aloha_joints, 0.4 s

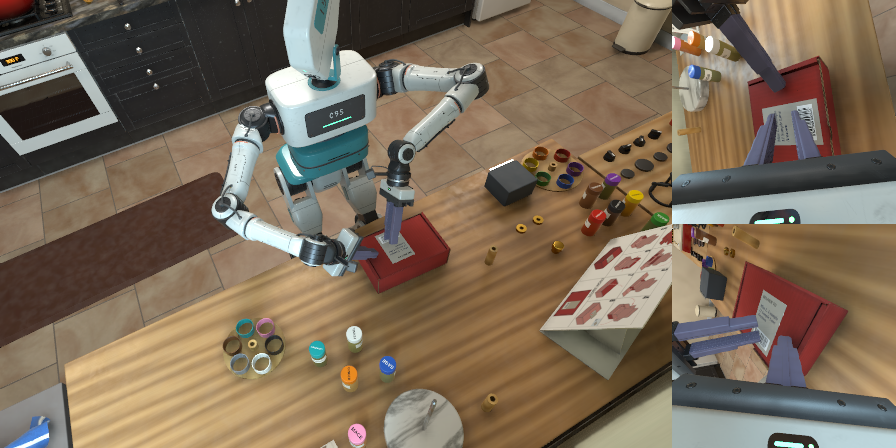R joints 75 37 -70 74 -63 78 16, 529 -76 94, -12 71 -69, 24 -66 -71, 0. L joints 112 26 -111 109 -101 50 -6, 515 -6 110, 44 -35 -83, -88 1 -47, 26. Torso joints 255. Base. Camera 1149 -398 1166, -57 20 -80, 42 90 -7
[1.958, 0.456, -1.933, 1.899, -1.760, 0.868, -0.098, 0.20, 1.313, 0.639, -1.218, 1.292, -1.093, 1.358, 0.271, 0.00, 0.255, 0.000, 0.000, 0.000]

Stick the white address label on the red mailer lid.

[1.927, 0.429, -1.959, 1.810, -1.748, 0.823, -0.158, 0.20, 1.312, 0.636, -1.222, 1.288, -1.098, 1.359, 0.271, 0.00, 0.255, 0.000, 0.000, 0.000]
